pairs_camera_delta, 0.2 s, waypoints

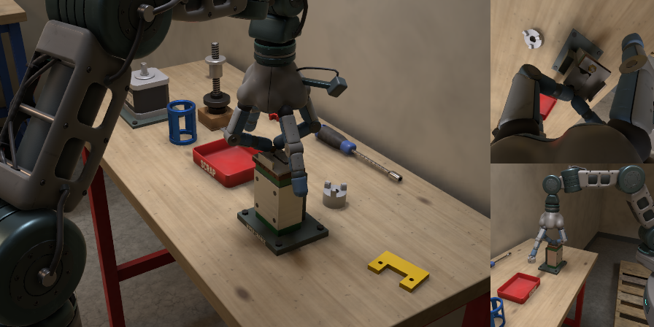R 43 -11 938, 0 87 49, -95 16 -28, 2, tips 0 -10 127, 109 0 150, 0 11 127, -110 0 149. Camera 1396, -1 -87 -50

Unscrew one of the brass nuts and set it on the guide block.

position x=+0 y=+1 z=+1 thumb thumb_x=+0 thumb_y=-1 thumb_z=+0 index index_x=+4 index_y=+0 index_z=-2 middle middle_x=+0 middle_y=+1 middle_z=+0 ring ring_x=-4 ring_y=+0 ring_z=-3
